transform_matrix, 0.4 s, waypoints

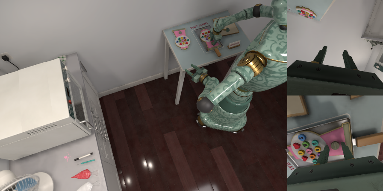R 414 -138 36, 1 -1 -100, -87 49 -1, 40. L 365 278 171, 97 -13 -19, 13 99 0, 52. Base. Camera 0 1020 1428, 34 -26 -91, -73 -68 -8
right matrix: -0.494 -0.869 0.007 0.414 -0.869 0.494 -0.006 -0.138 0.001 -0.009 -1.000 0.036; gripper: 0.040
left matrix: -0.192 0.129 0.973 0.365 0.026 0.992 -0.126 0.278 -0.981 0.001 -0.194 0.171; gripper: 0.052
base: 0.000 0.000 0.000

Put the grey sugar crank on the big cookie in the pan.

right matrix: -0.491 -0.871 0.007 0.404 -0.871 0.491 -0.005 -0.130 0.000 -0.009 -1.000 0.098
